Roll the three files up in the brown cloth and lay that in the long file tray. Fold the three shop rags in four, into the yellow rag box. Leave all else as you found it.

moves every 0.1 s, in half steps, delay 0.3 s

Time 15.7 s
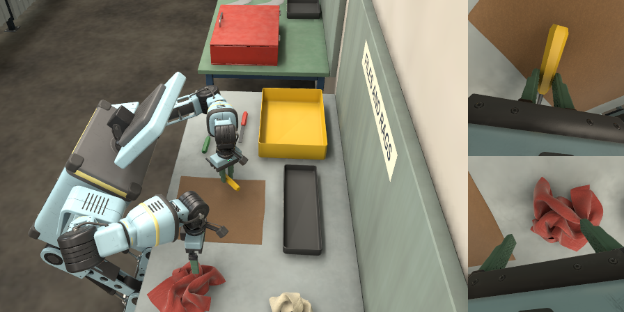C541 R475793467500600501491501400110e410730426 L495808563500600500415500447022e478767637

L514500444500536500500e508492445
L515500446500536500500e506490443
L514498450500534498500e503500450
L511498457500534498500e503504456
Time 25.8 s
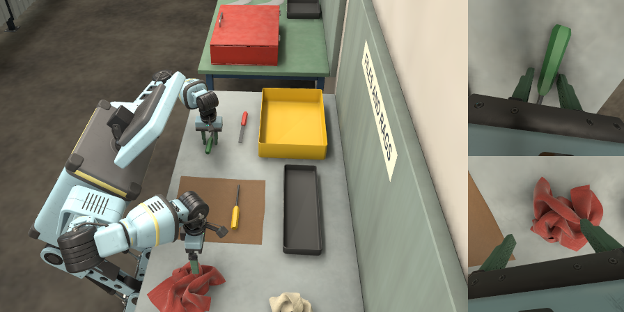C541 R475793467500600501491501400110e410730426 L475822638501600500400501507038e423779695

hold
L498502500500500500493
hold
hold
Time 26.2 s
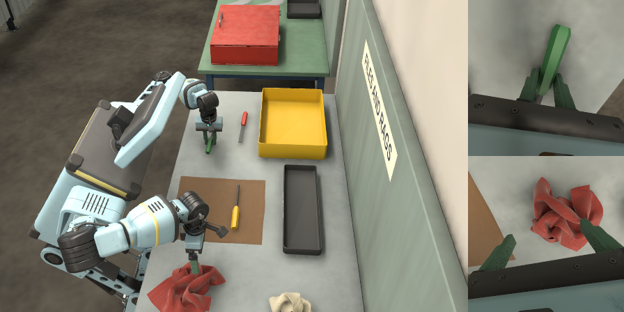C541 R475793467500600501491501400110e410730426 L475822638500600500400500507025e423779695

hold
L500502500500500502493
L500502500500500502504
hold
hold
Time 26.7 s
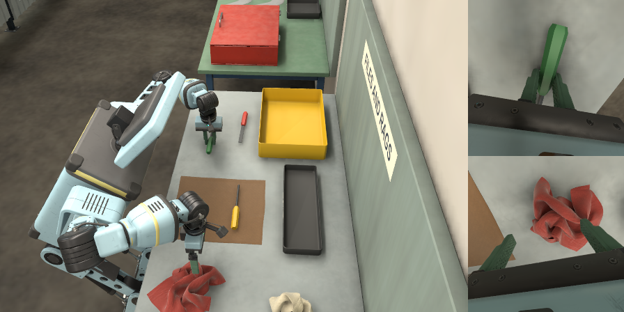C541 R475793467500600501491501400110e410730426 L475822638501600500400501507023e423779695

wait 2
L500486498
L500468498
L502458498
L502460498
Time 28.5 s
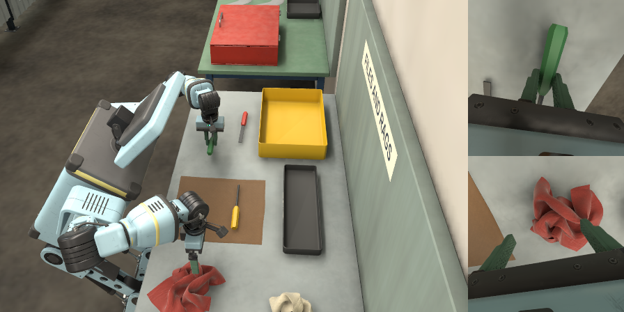C541 R475793467500600501491501400110e410730426 L478810619500600501400500507023e444775685

L519498400e575486424
L518498396e572486417
L519498393498502498500e566490410
L519498393e559492405
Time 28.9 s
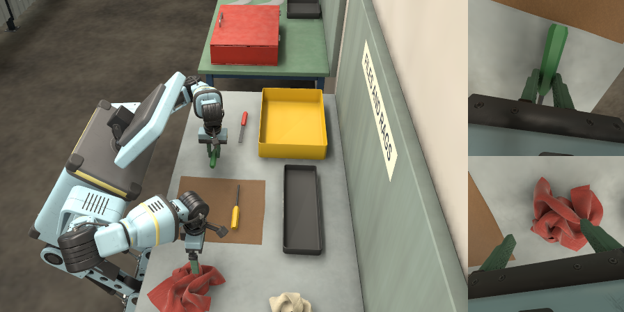C541 R475793467500600501491501400110e410730426 L482810598500600501400500507023e461773670

L518498396e550490403
L518500398e541488407
L517500402500500500500
L517498408
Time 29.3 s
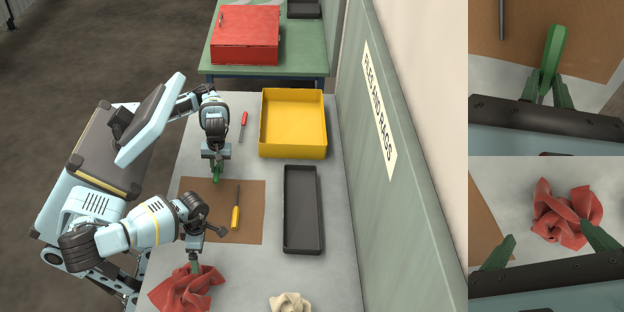C541 R475793467500600501491501400110e410730426 L485810574500600500400500508023e474771649

L516498415
L515500421
L512500432
L510500443500502498500
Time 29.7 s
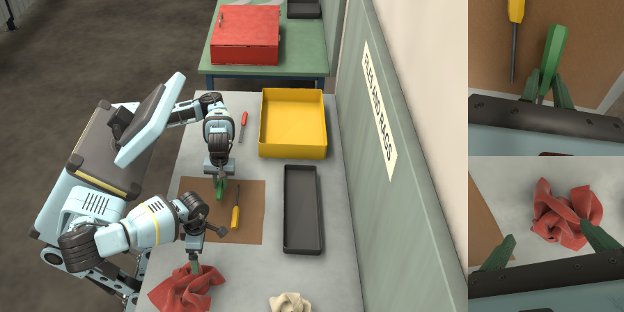C541 R475793467500600501491501400110e410730426 L489809553500600501400500508023e480769629

L509498455
L507500466e499494469
L505510476e500498480
L504522483e501510485
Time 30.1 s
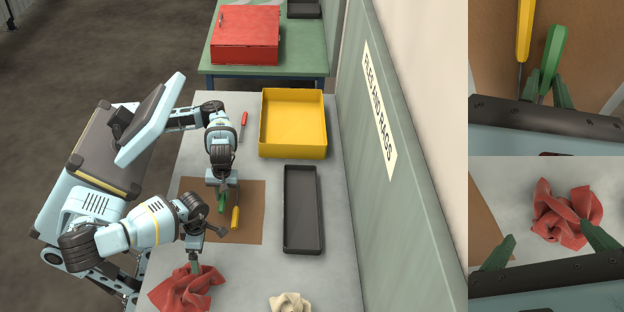C541 R475793467500600501491501400110e410730426 L491809540500600501400500509023e481769616

L503530487e502516489
L502534491e502518498
L500532498e502516500
L500524500e501510504
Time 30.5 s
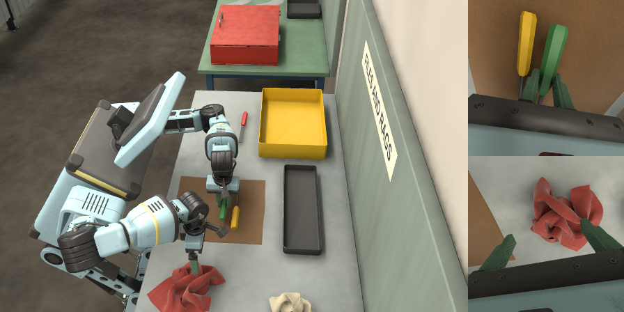C541 R475793467500600501491501400110e410730426 L492814536500600500400500509023e481770612

L500518500
L500518500
hold
L500502500
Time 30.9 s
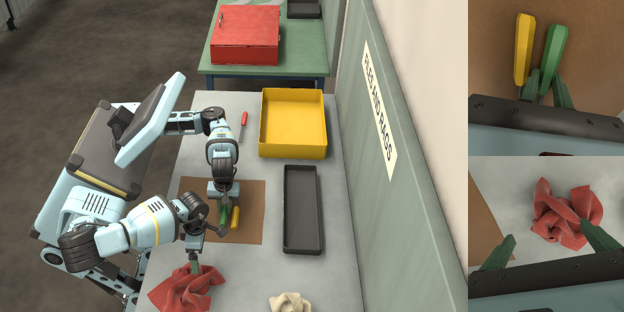C541 R475793467500600501491501400110e410730426 L492820535500600500400500509023e482773612

hold
hold
L500500500500500500510
L500500500500500500507
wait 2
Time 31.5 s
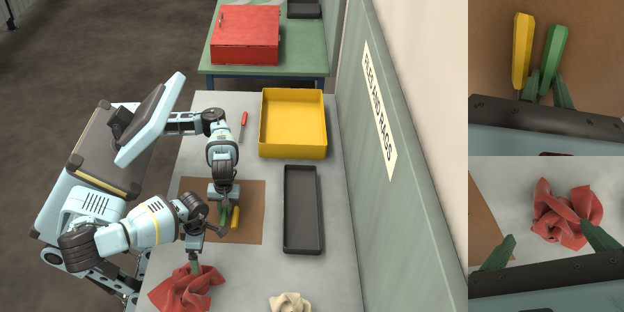C541 R475793467500600501491501400110e410730426 L492821535500600500400500509023e482774612

hold
hold
L500478500
L500458500
L500452502
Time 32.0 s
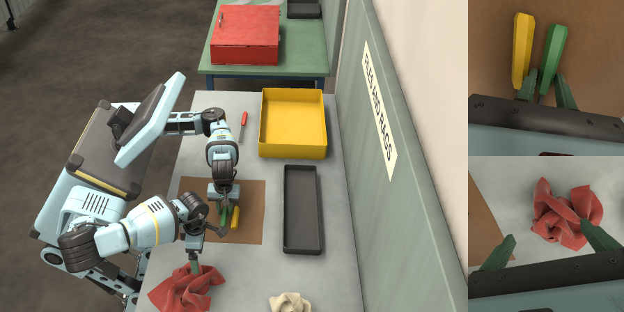C541 R475793467500600501491501400110e410730426 L492821535500600500400500509030e482774612

L501456506500500500507
L504462526
L506464548500500500507
L509470570
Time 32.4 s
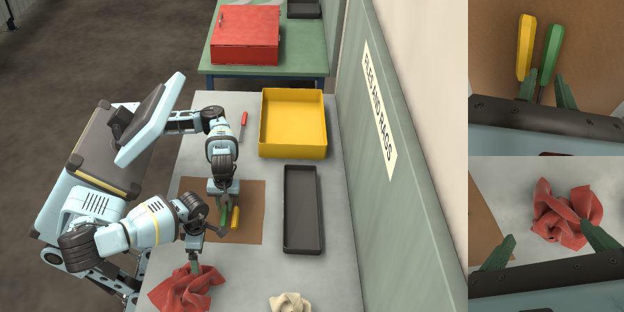C541 R475793467500600501491501400110e410730426 L492812536500600500400500509032e481769612

L510480584e492490577
L511490586e489494580
L510496584e484490575
L510500584e478482577
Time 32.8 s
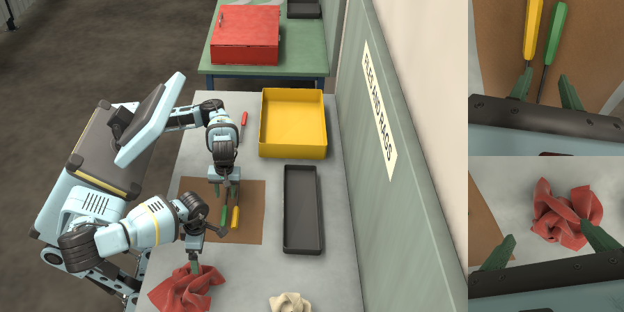C541 R475793467500600501491501400110e410730426 L494805547501600500400501509044e481767625

L511498586e476490575
L510500590500502502500e474506575
L510500594e470512576
L511500596e465508573
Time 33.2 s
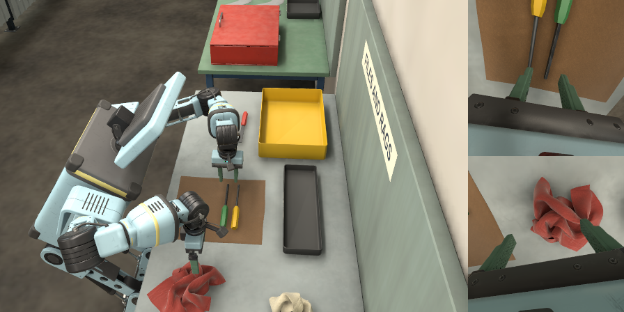C541 R475793467500600501491501400110e410730426 L496804566501600500400501509044e476765642

L513500597e459508575
L513500597e458512569
L512500600500502500500e457512563
L512500600e452512562
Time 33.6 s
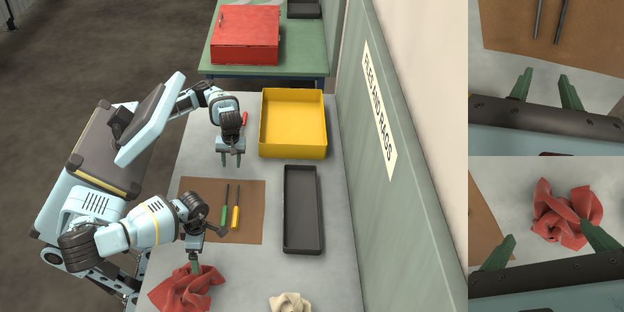C541 R475793467500600501491501400110e410730426 L499805587500600500401500510044e468767659

L514500599e454510553
L511500598e452506550
L511500598
L513500595
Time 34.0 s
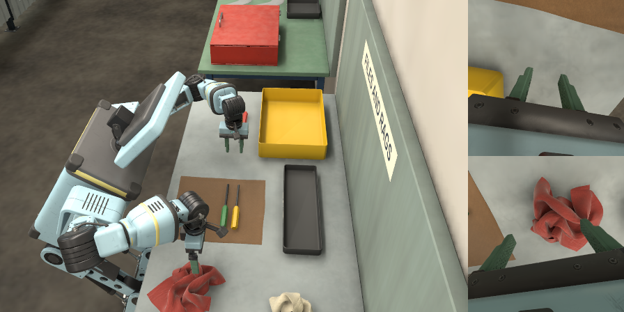C541 R475793467500600501491501400110e410730426 L502804609500600500401500511044e458770673

L512500592
L511500588500502500500
L511500586
L512500581
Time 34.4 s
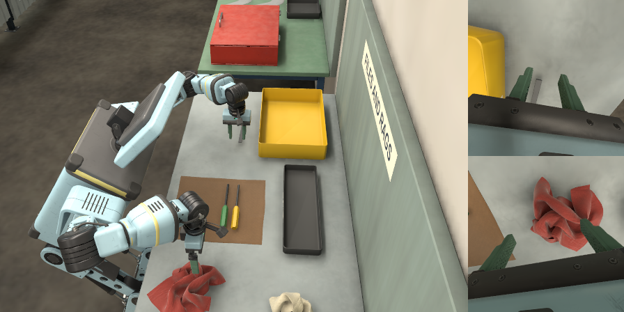C541 R475793467500600501491501400110e410730426 L505804631500600500401500511044e449772681

L510500576
L510500572502500500500
Re500500502 L508500566e482496510
L509500558
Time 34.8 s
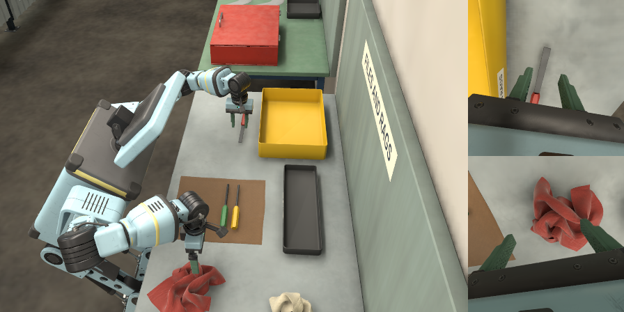C541 R475793467500600501491501400110e410730426 L508804649500600499401500512044e443773686

L507500550500502500500
L506500544
L506502538
L505518532
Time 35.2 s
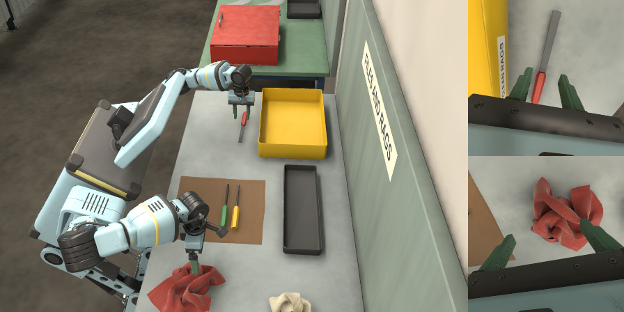C541 R475793467500600501491501400110e410730426 L510804663500600500401500512044e440773687

L504536526
L504550520
L503554514
L502546508
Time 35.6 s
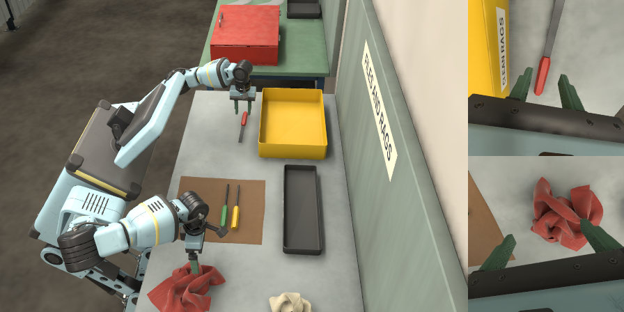C541 R475793467500600501491501400110e410730426 L511807671499600500401499513044e438774688

L500538502
L500530500
L500522500
L498514498
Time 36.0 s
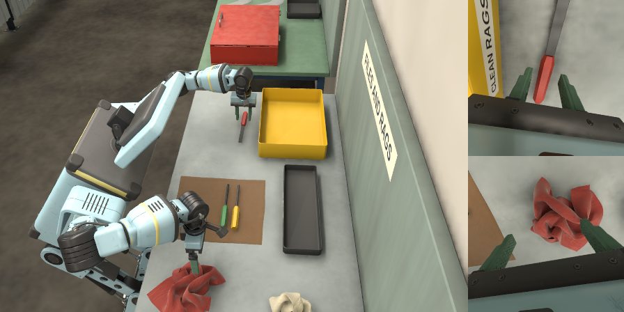C541 R475793467500600501491501400110e410730426 L512818674499600500401500513044e437777689

hold
L500502500500500500500
hold
L500502500500500500493
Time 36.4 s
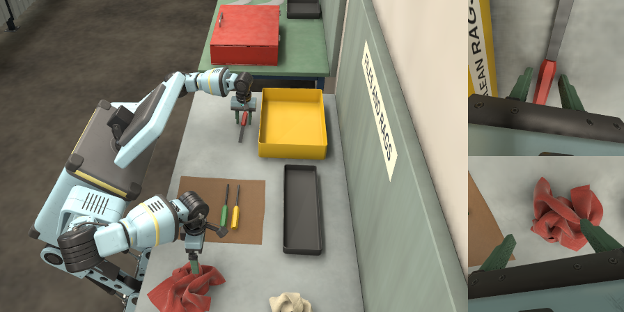C541 R475793467500600501491501400110e410730426 L511822674500600500401500513044e436778690

hold
L498502500500500500493
L498502500500500500493
hold
L500502500500500502493
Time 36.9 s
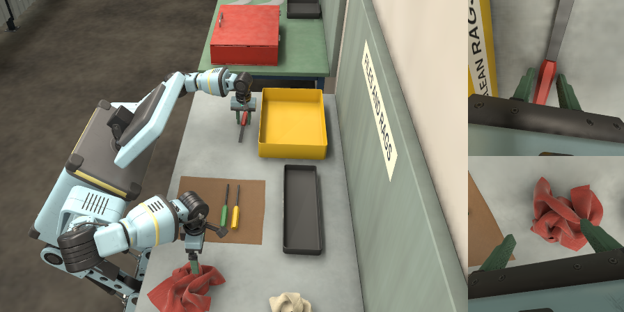C541 R475793467500600501491501400110e410730426 L512822674501600500401501513036e436778690

hold
L500502500500500500493
hold
L500502500500500500493
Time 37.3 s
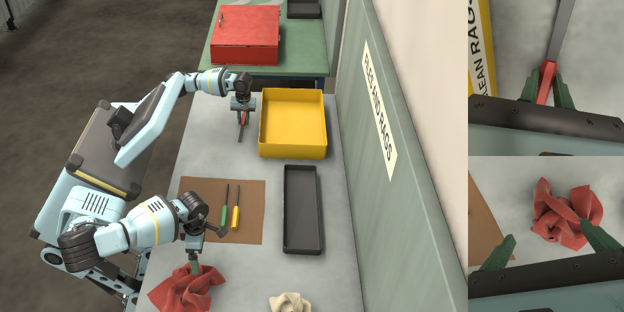C541 R475793467500600501491501400110e410730426 L511822674500600500401500513023e436778690

L500502500500500500504
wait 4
L500482500
L500462498
Re500500500 L500454498e505482497
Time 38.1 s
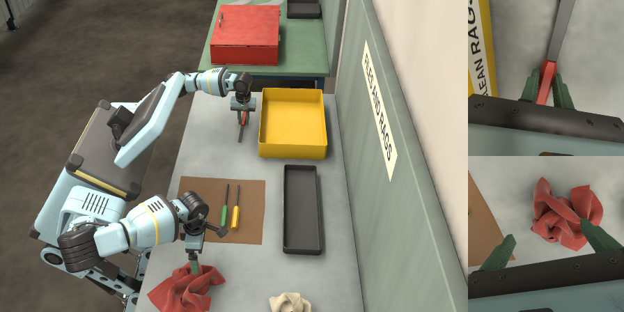C541 R475793467500600501491501400110e410730426 L511822674501600500401501513023e436778690

L499456496
L499464496
L499476496
L498486490
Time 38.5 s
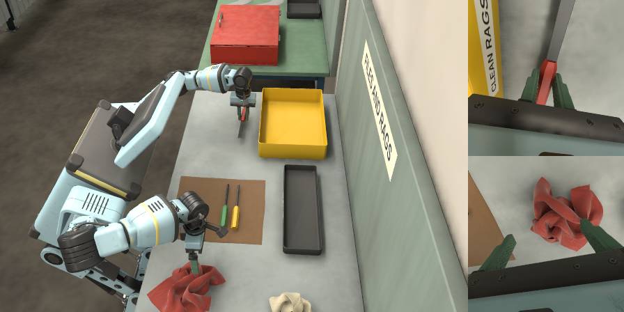C541 R475793467500600501491501400110e410730426 L511813673501600500401500513023e437775689

L499494484
L496496472
L495496460
L495496450
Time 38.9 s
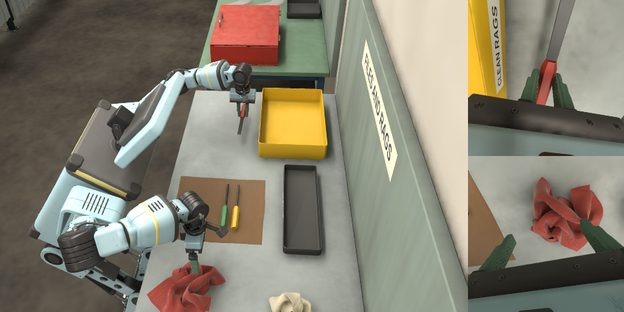C541 R475793467500600501491501400110e410730426 L511809671501600500401501513023e438775689

L495496440498498502500
L493498432
L493498424e522492489
L492496416e523490485
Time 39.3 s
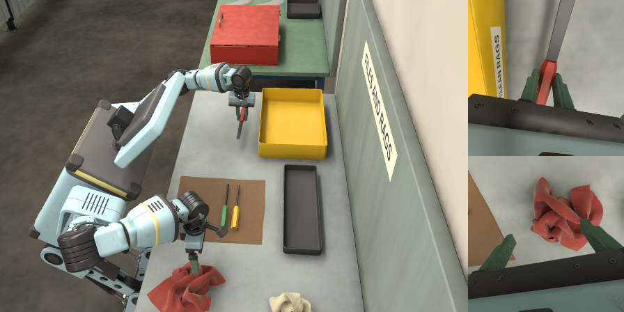C541 R475793467500600501491501400110e410730426 L509809660500600500401500512023e440775688

L492496408e531492481
L491498404e536494476
L491498402500498500500e541492471
L492498397
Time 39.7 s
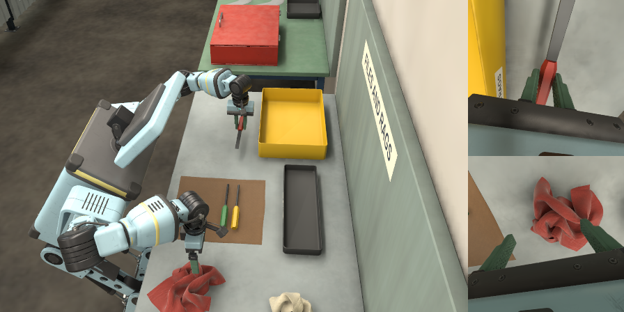C541 R475793467500600501491501400110e410730426 L507808642500600500401500512023e445773684

L491498395
L491498393
L491498393e550488448
L491498395e549486442
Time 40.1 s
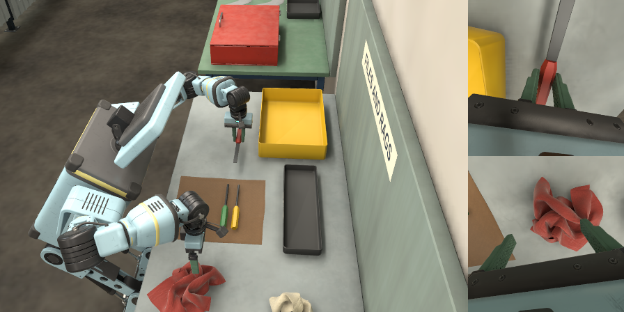C541 R475793467500600501491501400110e410730426 L505808619500600500401500511023e455772676

L492498397e548488438
L490498400500498500500
L491498402
L491498406
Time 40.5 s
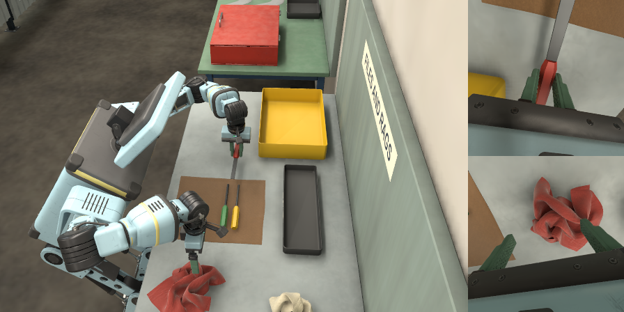C541 R475793467500600501491501400110e410730426 L503808596500600500401500511023e467769662

L493500413
L495500419e525490439
L494498428e520488440
L494498436500498500500e517494447
